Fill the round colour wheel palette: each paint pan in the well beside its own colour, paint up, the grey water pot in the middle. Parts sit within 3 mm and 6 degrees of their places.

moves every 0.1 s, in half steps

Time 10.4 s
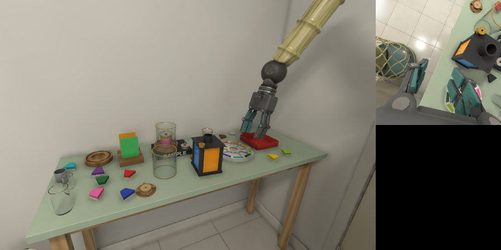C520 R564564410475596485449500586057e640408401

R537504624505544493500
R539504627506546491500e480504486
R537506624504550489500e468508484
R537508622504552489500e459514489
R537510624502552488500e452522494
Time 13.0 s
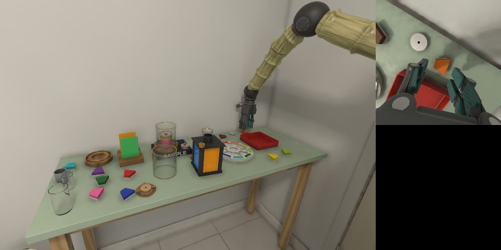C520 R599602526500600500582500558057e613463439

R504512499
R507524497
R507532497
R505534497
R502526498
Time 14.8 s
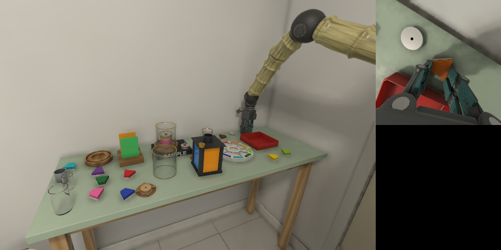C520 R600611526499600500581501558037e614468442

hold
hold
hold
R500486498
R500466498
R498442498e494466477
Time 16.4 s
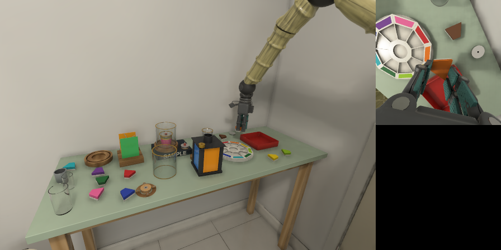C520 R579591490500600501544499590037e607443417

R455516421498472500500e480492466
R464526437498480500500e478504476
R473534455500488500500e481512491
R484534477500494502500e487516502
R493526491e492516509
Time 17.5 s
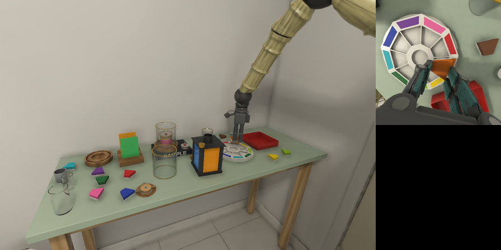C520 R571600477500600500531500595037e602446413

R504506499
R504510499
R502510498
R500510500
R500510500
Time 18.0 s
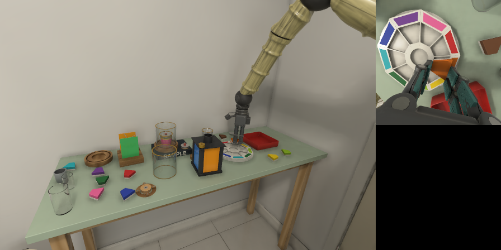C520 R572603476500600500531500595037e602447414

R500510500
R500510500
R500510500
R500510498
R500510498
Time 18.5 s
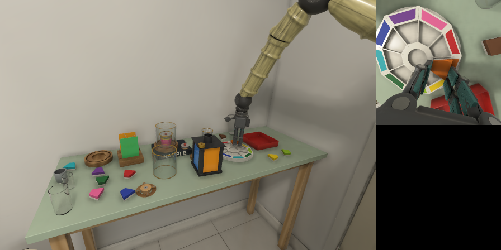C520 R572606476500600500531500595037e601449416

R500510500
R500510500
R500508500
hold
R500500500
hold
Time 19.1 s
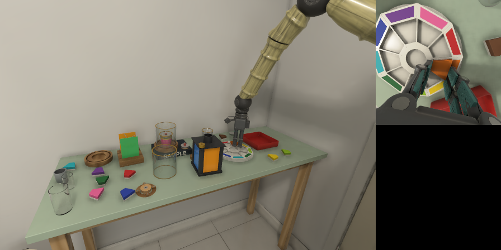C520 R572608477500600500531500595037e601450417

hold
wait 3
R500500498500500500510
R500500498500500500509
hold
hold
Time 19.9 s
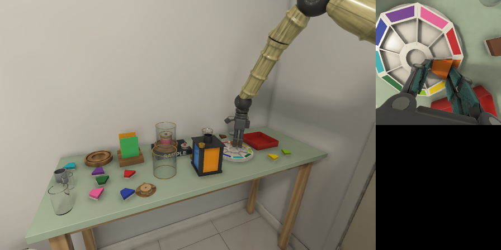C520 R572608476500600500531500595046e601450417

R500492500
R500478500
R504460499500502500500
R517444495500506498500
R543442489499520496510
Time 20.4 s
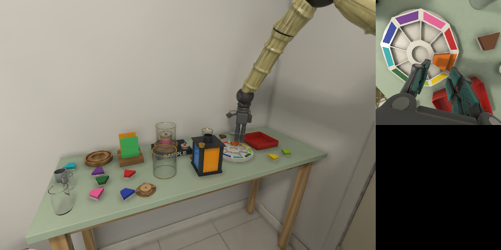C520 R575598476501600500535500594046e603444413

R575454479495542491500
R596472472490560486500e512470480
R598486473488568486500e512482492
R596494474486570485500
R594496474486572487500
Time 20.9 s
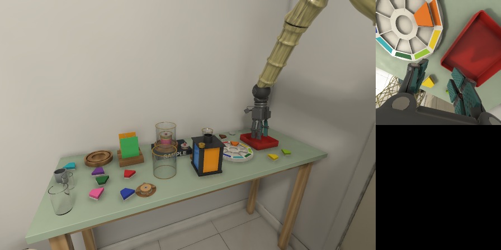C520 R598593469508599489577501563056e606437409

R592498473484572489500
R592502473483572493500
R592506475483570495500e535498543
R590508475484562497500e541498546
R581512476486550498500
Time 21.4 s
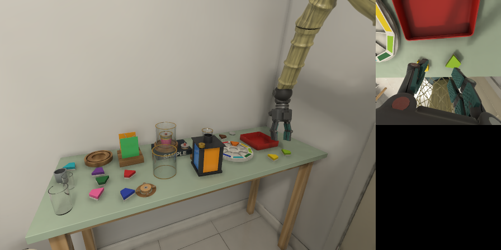C520 R623593463500596471600501502056e615435418

R569518480490534498500
R549524486494520499500
R524526492
R507520497
R500510498
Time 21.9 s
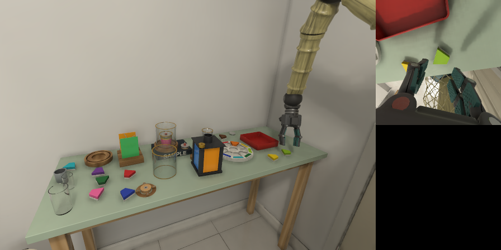C520 R634600459495594466599500484056e622438427

hold
hold
hold
R500512500
R500524498
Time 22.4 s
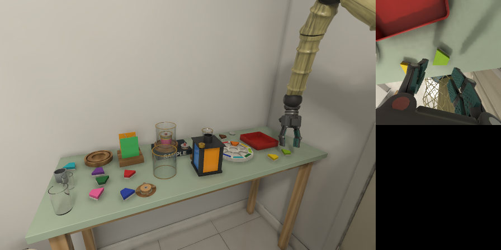C520 R634602459495594466599500484056e622439428

R500532498e499524520
R500534498e497526520
R500528498e499520516
R500518498e502512513
Re501506506
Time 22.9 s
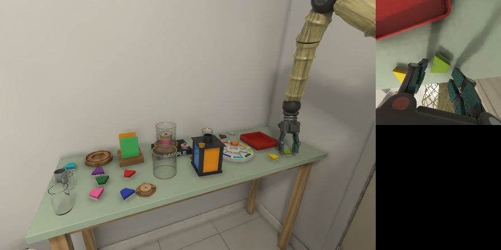C520 R634609459495594466599500484056e622444433

R500502500
hold
hold
R500498500500500500474
hold
hold
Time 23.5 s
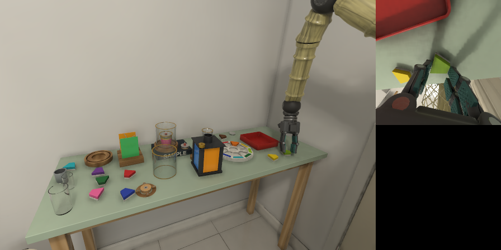C520 R634609459495594466599500484040e622444433

hold
hold
hold
R500484500
R498464500
R492444499500492500500
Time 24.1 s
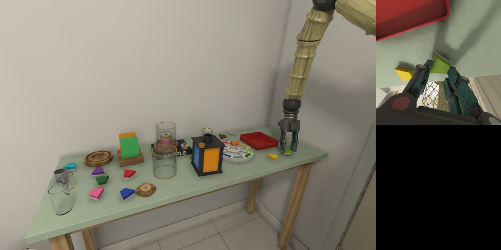C520 R634605459495594466599500484037e622442431

R486434500500480500500e483462448
R469444503500458500500e466474441
R455460504500434500500e455490443
R451476504498424500500e452500449
R451484504500422500500
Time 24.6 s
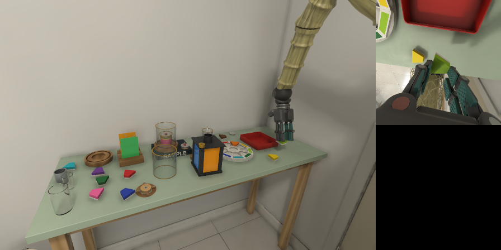C520 R627593460508594467597500523037e613436416

R455490504500422500500
R455492504500424500500
R457496505500424500500e493492481
R459496505500424500500e499490484
R461498505500424502500e495490481
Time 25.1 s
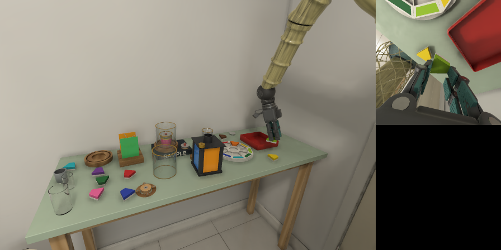C520 R613590461530594483549500587037e608435408

R459498505500422502500e502488488
R457498505500422500500e500488486
R457500505502424500500
R457500505502424500500
R457500503500424500500
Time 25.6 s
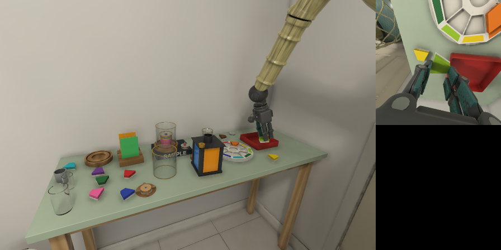C520 R601590463534594508476500597037e606432402

R457502503500422502500
R455504504500422502500
R452504506500424500500
R450506506500424500500
R451510504500428502500
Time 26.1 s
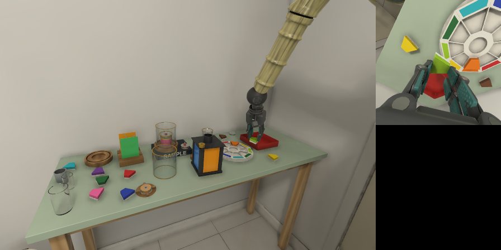C520 R590591464521594527421500561037e605431399

R453514504500436502500
R457520503500448500500
R465526502500462500500
R480530500500478502500
R492528501
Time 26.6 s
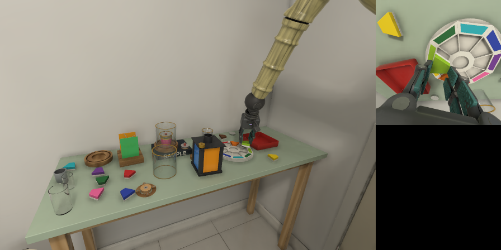C520 R578598465505594533401500514037e602435401

R498516502
hold
hold
hold
R500502500
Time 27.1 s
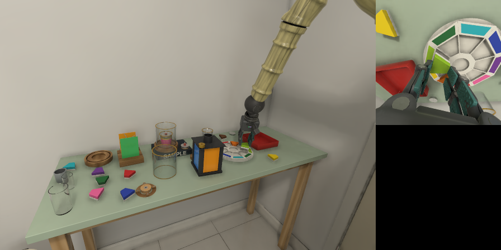C520 R578600465504594534401500514037e601437401

R500504500
R500506500
R500508500
R500510500
R500510500
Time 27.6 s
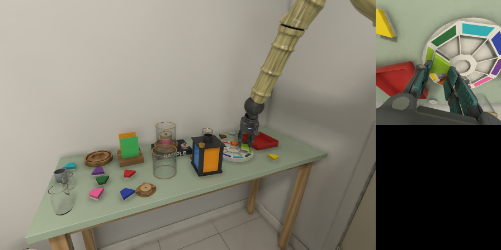C520 R578602465504594533401500514037e599439401

R500510498
R500512498
R500512500
R500510500
R500510500500500500504
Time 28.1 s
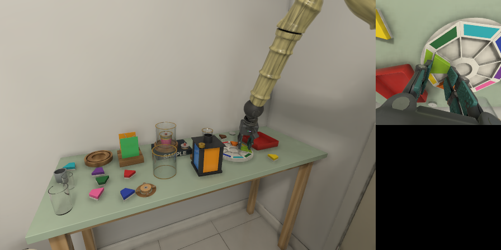C520 R578606465504594533401500514037e597442401

hold
R500500500
hold
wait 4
R500500500500500500510
R500500500500500500509
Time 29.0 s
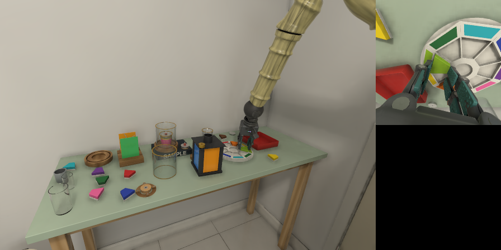C520 R578606465504594533401500514038e597442401

hold
hold
R500498498
R500486498
R500470500
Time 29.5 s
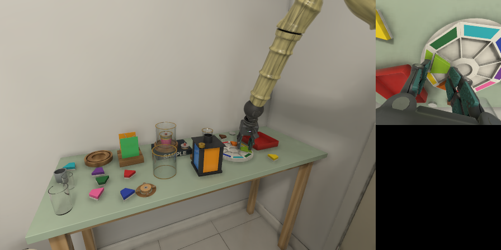C520 R578605465504594533401500514046e597441401

R513454494500496500500
R531446485500492500500
R529458487500492500500
R513482494e525480510
Re521494522
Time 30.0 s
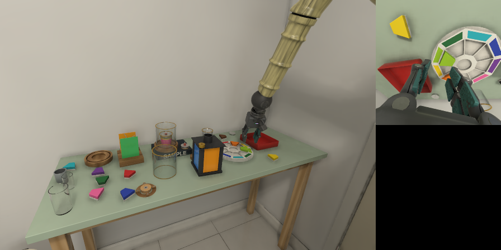C520 R583594462503594534400499509046e605431399

Re518498523
Re518498523
Re518496523
Re520498524
Re524498526
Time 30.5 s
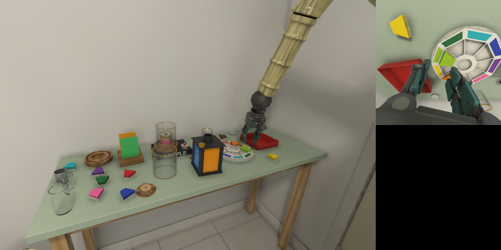C520 R582594463503594534400500509046e611430406

Re525498531
Re527498533
Re530500536
Re534502538
Re537504541
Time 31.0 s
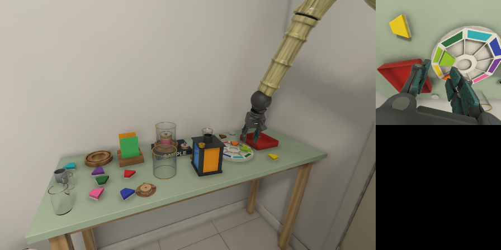C520 R582594463503594534400500509046e619430415

Re541506546
R500500498e542508550
Re544510550
R502500498500500500510e546512549
R533496485500488500500e543492522
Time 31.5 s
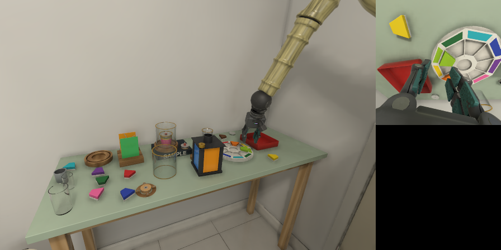C520 R583594463503594534400500509047e631432428

R573492468500474500500e535466488
R592492459500466500500e537462484
R593498457500466500500e562476515
R582512464498472500500e579500546
R566522473498478500500
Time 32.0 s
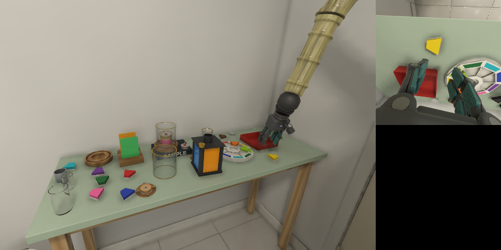C520 R605594453493594534402499482056e646426432

R542526483500488498500
R516526489
R503520494
R500508500500500500500
R502500500
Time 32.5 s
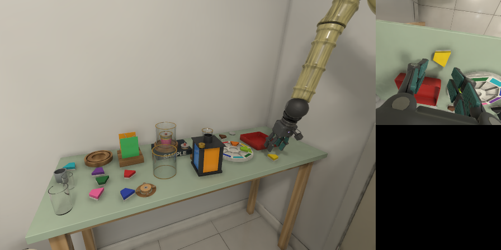C520 R610600451492594533403500476056e652432440

hold
hold
hold
R500512500
R502526498
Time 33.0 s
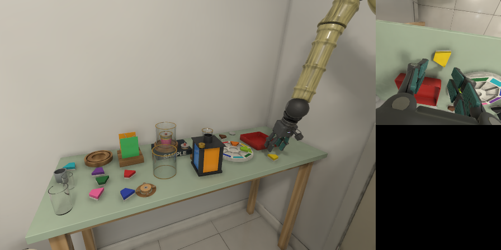C520 R611601451492594533403500476056e652433441

R502534500
R500534502
R500528498
R500518498
hold
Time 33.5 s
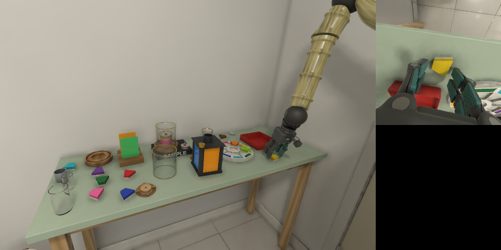C520 R611609451492594533403500476056e652441448

hold
R500500500500500500475
hold
hold
hold
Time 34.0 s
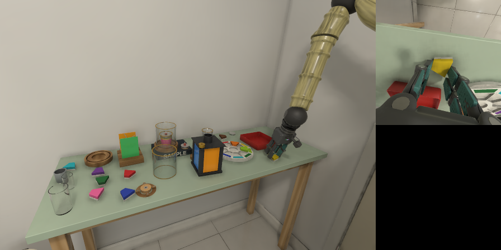C520 R611609451492594533403500476037e652442448

hold
hold
R498500498500500500493
R498500498500500500504
hold
R500500500
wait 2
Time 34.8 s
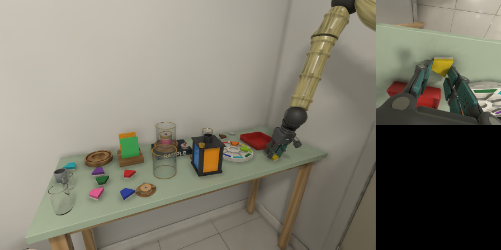C520 R611609451492594533403500476037e651442448

hold
R500484500
R500466500
R496446501500508500500
R491438503500520500500
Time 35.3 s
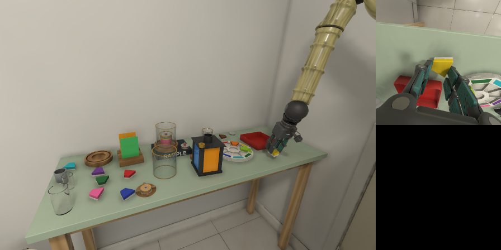C520 R610600451493594533402499481037e652434443

R484446509500542498500
R477460516500562498500e441464433
R468474519500572498500e452486459
R468482519500576500500e471504489
R470488519500576500500e486516510
